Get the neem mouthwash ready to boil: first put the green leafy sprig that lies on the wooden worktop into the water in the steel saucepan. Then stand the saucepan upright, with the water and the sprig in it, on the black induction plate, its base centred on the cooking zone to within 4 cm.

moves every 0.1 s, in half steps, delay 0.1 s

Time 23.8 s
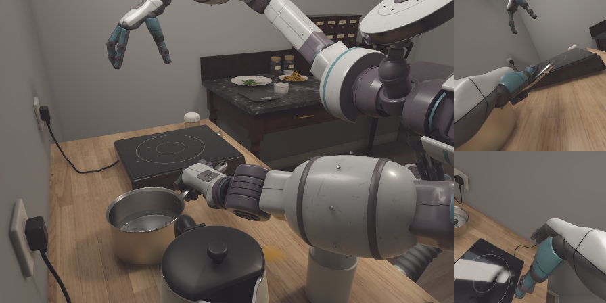C525 R440539490499600500410499457119t521486652i530630654m506630655e533498593 L481611416474588540568546443000t583381597i532430609m507438600e605553319

L502494499i500502497m500501496
L502494499i500502497m500501496
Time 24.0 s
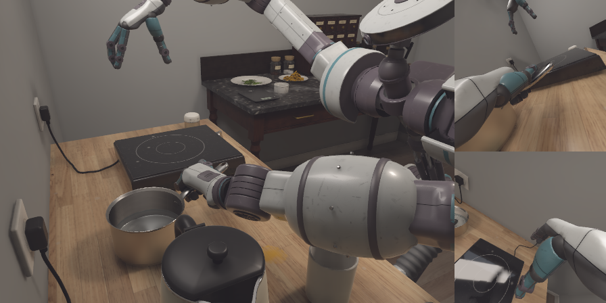C525 R440539490499600500410499457119t521486652i530630654m506630655e533498593 L481611416474588540568546443000t583381597i532432608m507438599e605553319

L502494499i500502497m500501496
Li500502497m500501496
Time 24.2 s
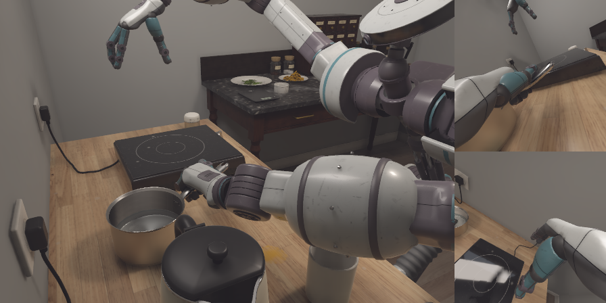C525 R440539490499600500410499457119t521486652i530630654m506630655e533498593 L481611415474588541568546443000t583381597i532433606m507439598e605553319

Li500502497m500501496
Re499510498 L500490500499500503500i500502497m500501496
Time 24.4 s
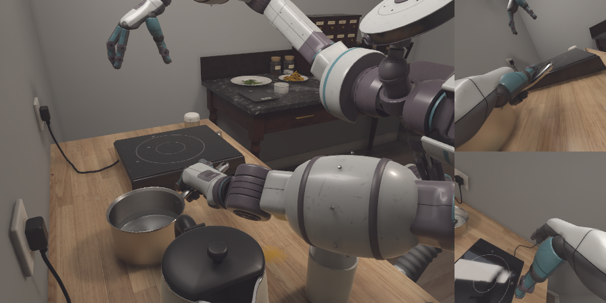C525 R440539490499600500410499457119t521486652i530630654m506630655e533498593 L481611415474588541568547443000t583381597i532434605m507440596e606553319

L498476501501498508500i500502497m500501496
L498458501503498512500i500502497
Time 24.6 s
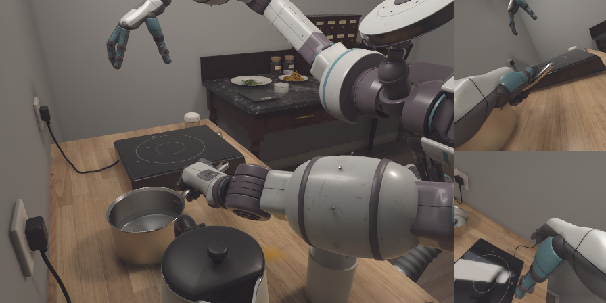C525 R440540490499600500410500457119t521486652i530630654m506630655e533498593 L481610416473587541568547443000t582381597i532436604m507441595e606553319

L495434504504498516500i500502497m500501496
L498420510502498516500m500500495
